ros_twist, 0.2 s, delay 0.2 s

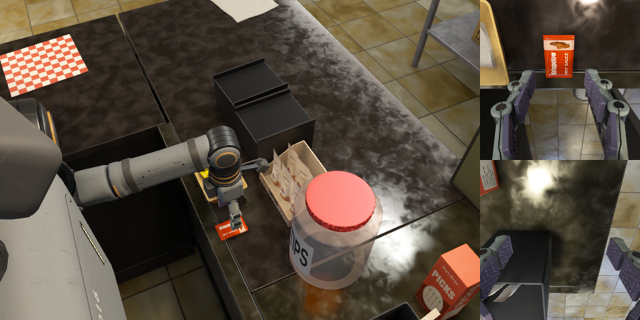R 640 -217 175, 0 0 -100, 0 -100 0, 106. L 373 310 78, 0 0 -100, 2 -100 0, 60. Camera 202 -228 937, 23 60 -77, 91 -40 -4

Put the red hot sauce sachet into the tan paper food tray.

right_twist: {linear: {x: 0.001, y: 0.001, z: 0.000}, angular: {x: 0.00, y: 0.00, z: 0.00}}
right_gripper: {position: 0.106}
left_twist: {linear: {x: 0.000, y: 0.001, z: 0.000}, angular: {x: 0.00, y: 0.00, z: 0.00}}
left_gripper: {position: 0.060}
